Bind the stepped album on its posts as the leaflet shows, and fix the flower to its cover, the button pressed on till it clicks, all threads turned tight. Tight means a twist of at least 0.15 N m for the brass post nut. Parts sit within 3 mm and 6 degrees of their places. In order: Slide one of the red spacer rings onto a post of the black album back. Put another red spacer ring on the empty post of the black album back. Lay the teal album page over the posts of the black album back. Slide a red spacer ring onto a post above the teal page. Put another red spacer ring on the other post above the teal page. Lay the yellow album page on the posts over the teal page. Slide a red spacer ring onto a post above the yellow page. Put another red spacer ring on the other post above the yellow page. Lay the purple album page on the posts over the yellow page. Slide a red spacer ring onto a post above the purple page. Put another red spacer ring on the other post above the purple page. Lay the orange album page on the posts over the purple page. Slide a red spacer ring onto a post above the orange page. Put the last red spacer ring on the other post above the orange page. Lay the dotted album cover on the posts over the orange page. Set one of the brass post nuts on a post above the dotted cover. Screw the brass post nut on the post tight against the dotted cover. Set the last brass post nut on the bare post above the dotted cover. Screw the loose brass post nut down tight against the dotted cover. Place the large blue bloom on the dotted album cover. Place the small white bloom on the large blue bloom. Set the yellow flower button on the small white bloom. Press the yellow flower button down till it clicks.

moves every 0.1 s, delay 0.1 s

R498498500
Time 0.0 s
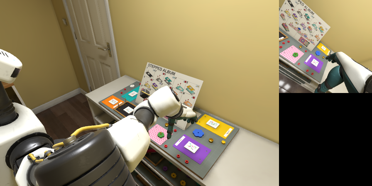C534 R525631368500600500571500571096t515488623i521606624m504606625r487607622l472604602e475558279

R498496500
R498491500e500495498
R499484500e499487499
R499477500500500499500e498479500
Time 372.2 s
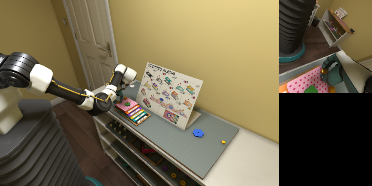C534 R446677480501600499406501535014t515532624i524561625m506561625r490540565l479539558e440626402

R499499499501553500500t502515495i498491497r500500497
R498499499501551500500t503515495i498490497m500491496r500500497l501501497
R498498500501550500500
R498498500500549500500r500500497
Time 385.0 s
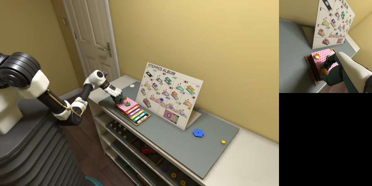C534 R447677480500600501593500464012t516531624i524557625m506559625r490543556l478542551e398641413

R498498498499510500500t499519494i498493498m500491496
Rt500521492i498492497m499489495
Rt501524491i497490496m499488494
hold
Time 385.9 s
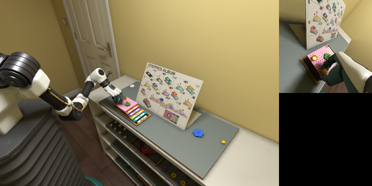C534 R446677480500600500591500459014t515530624i524558625m506560625r490543556l478542551e398640415

R499498499501449500500t500495500i500508500m500506500r500499502l500499501
R499498499501445500500t500497500i499508499r500498506l501498506
R499497500501444500500t500501500r500499505l500499504
R499497501501444500500t500502500i499502500r500499503l500499503
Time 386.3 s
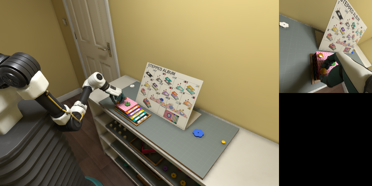C534 R446676480499600499598501521026t515525624i524566625m506567625r490542558l478540553e400645399

R499497501501445500500i500500501r500498503l500500502
R498497501501444500500r500498504
R498497501501445500500i500499500
R498497501501446500500l500500502
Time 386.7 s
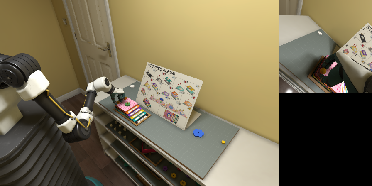C534 R447677480500600499546501589026t515527624i524568626m506568625r490539564l478540557e423640380

R498497501501449501500r500501501
R498497501501451501500r500501501
R498497501501451501500l501499501
R498497501501451501500l501499501
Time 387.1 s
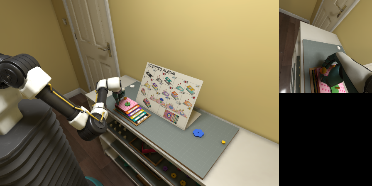C534 R447677480500600498485502599025t515527624i523567625m506568625r490540565l478540558e437631378

R498497501501451501500
R498497501501451501500
R498497501501449501500
R498497501501448501500
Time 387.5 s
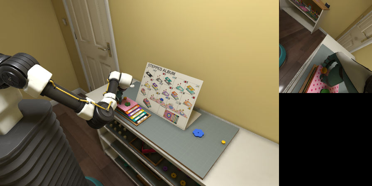C534 R447677479501600499425502567025t515527624i523567625m506567625r490540566l479539559e443626390

R497497501501449501500
R497496501500464501500
hold
hold
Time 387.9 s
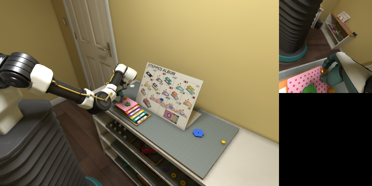C534 R446676480500600500400500507025t515527624i523567625m506568625r490540566l479539559e436625411

hold
hold
R499499500t500505500i500495500m500495500
hold
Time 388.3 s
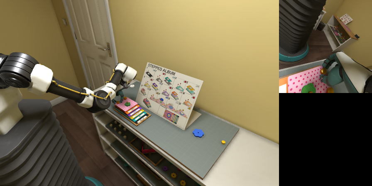C534 R446676480500600500400500505025t515527624i523567625m506568625r490540566l479539559e436625412

R498499500500501499500i500495500m500495500
Rt500499500i500495500m500495500
R499498499501501500500i500500499m500495500
R499498499501502500500i500501500m500495500
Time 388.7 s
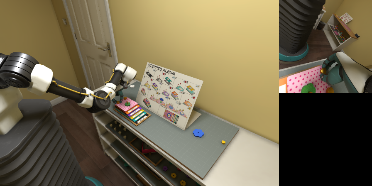C534 R446676480501600499400501506017t515530625i524562626m506562626r490540566l479539559e436625412

R500499499500502500500t500505499i500497499m500498499
R500499499500505500500t501513497i499492499m500495497r500500498l500501498
R500499499500522500500i499492498m500494497r500500497l501500497
R500499499500542500500t501514496i498492498m500493497l501500497
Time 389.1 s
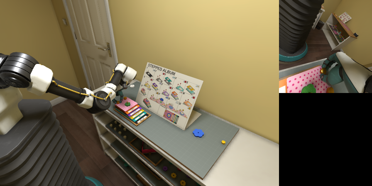C534 R446676480500600500401500513014t515531624i524561626m506559625r490540565l479539558e438626407

R499499499500551500500t502516495i498490497m500492497r500500497l500500498
R499499498500553500500t503519493i498489496m500491495r500500497l500500498
R499499499501551500500t503521492i498487495m499490495l500500498
R498499499501548500500t504523491i498486495m499488494r499500497l500501498
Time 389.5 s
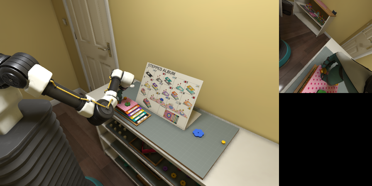C534 R447677480500600499427501568013t514532624i524561626m506559625r491540561l479539556e443626390

R498499500501548500500l500501498
R498498500500548500500m500489495r500501497l500501498
R498498500500548499500l500501498
R498499500500550499500
